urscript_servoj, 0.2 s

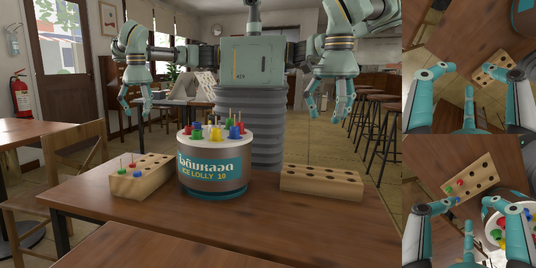R joints 96 55 -88 99 -125 118 74, 496 -323 982, -1 1 -100, -36 93 1, 56, tips 0 -36 146, 31 18 147, -32 18 146. L joints 111 34 -113 78 -102 100 -104, 580 240 1008, 0 0 -100, -39 -92 0, 56, tips 0 36 147, 31 -18 147, -31 -18 147. Torso joints 340. Base. Camera 1276 107 1129, -93 -26 -25, -27 96 -1
servoj([1.6681, 0.9539, -1.5323, 1.7256, -2.1827, 2.0619, 1.2847]) # right
rq_move(154) # right
set_thumb([0.000, -0.036, 0.146]) # right
set_index([0.031, 0.018, 0.147]) # right
set_middle([-0.032, 0.018, 0.146]) # right
servoj([1.9370, 0.5859, -1.9674, 1.3565, -1.7743, 1.7537, -1.8225]) # left
rq_move(154) # left
set_thumb([0.000, 0.036, 0.147]) # left
set_index([0.031, -0.018, 0.147]) # left
set_middle([-0.031, -0.018, 0.147]) # left
set_torso([0.340])
set_base([0.000, 0.000, 0.0000])

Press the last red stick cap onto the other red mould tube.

servoj([1.5138, 0.9672, -1.5335, 1.6375, -2.2121, 1.8948, 1.2639]) # right
set_thumb([0.000, -0.036, 0.147]) # right
set_index([0.031, 0.017, 0.146]) # right
set_base([0.000, 0.000, -0.0004])
